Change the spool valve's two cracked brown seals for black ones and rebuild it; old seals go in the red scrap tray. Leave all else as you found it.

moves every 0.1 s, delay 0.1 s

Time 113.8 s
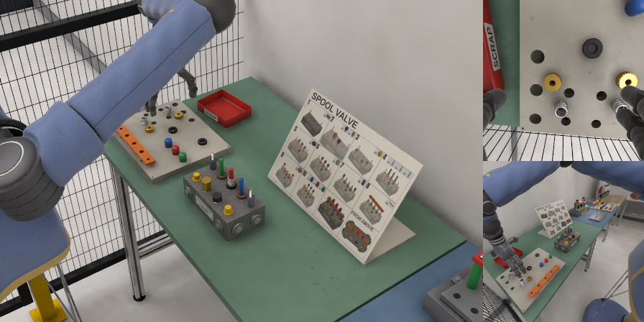C539 R443774667500600501420501440130t500423677i515575678m485575678e484646571

R524492451499495500500t500506500i500489500m500489500e530487460
R524491452499495500500t500507500i500489500m500489500e527487460
R523491453499495500500t500507500i500489500m500489500e526489459
R523492453499495500500t500508500i500489500m500489500e525491458
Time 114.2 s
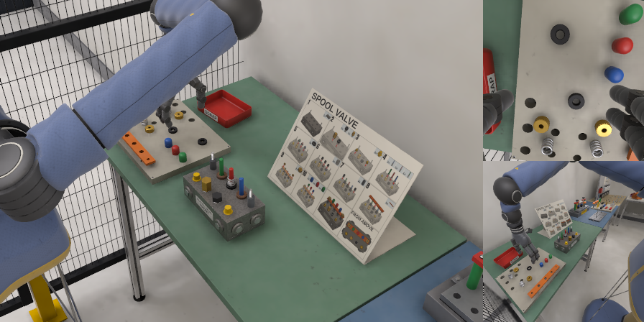C539 R454771646501600501425501434108t500431677i515561678m485562678e497640552

R524491452499495500500t500508500i500489500m500489500e523491457
R524492453499495500500t500509500i500489498m500489498e522492456
R524492453499495500500t500509500i500488492m500488493e520492454
R523491452499495500500t500509500i500488487m500488488e518493453
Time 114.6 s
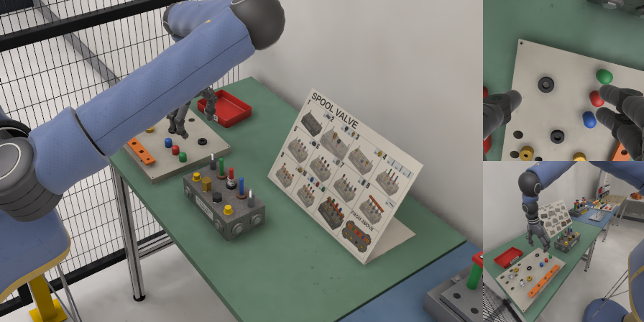C539 R465768625501600501430501428085t500440677i515548677m485548677e507636531

R523492452499495500500t500509500i500488484m500487484e517495452
R524492453499495500500t500510495i500489489m500489488e515495451
R523493453499495500500t500512490i500490495m500490494e513497451
R524493452499495500500t500512485i500497498m500497498e512498449
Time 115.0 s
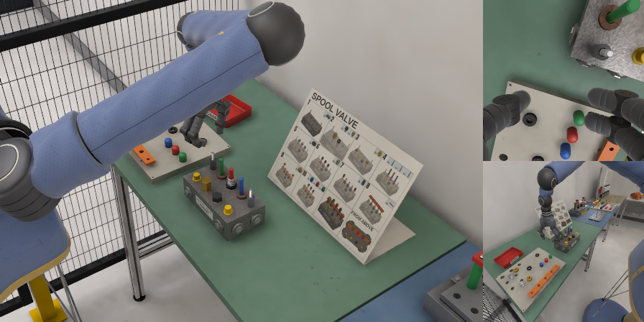C539 R476765604500600501436501423057t500453675i515532661m485532661e513633509

R524494452499495500500t500512486i500495499m500495499e510499448
R523494452499495500500t500510491m500497500e508501448
R523494452499495500500t500508496i500497500e506503447
R523494453499496500500t500506499e504503447
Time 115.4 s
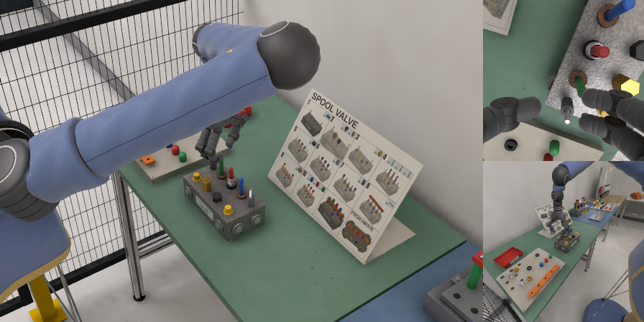C539 R487762583500600501442501418037t500468659i515527660m485527660e517632485

R521495456499496500500t500496503i500498499m500498499
R519495460499496499500t500502500i500500501m500499500
R514496471499497499500i500500501
R509497483499498500500m500501500
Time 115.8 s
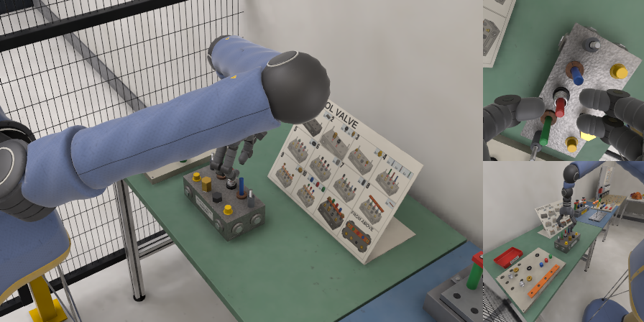C539 R496761565500600501448501415034t500469660i515526660m485525660e518635465

R503498492
Ri500500499
hold
hold
